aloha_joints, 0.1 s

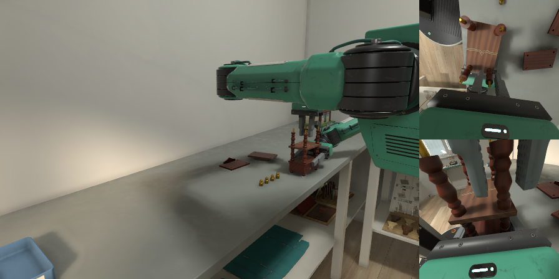R joints 73 51 -107 106 -13 38 -112, 467 -73 44, -17 95 -26, 98 17 0, 72. L joints 90 4 -90 93 90 -89 9, 499 -115 140, 0 0 -100, 99 17 0, 26. Torso joints 553. Base. Camera -189 743 371, 83 -50 -23, -52 -85 -3
[1.569, 0.064, -1.578, 1.618, 1.570, -1.561, 0.155, 0.24, 1.267, 0.892, -1.868, 1.845, -0.221, 0.659, -1.962, 0.65, 0.553, 0.000, 0.000, 0.000]

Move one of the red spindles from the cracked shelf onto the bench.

[1.573, 0.065, -1.590, 1.619, 1.573, -1.549, 0.155, 0.24, 1.248, 0.891, -1.860, 1.834, -0.213, 0.667, -1.979, 0.56, 0.554, 0.000, 0.000, 0.000]
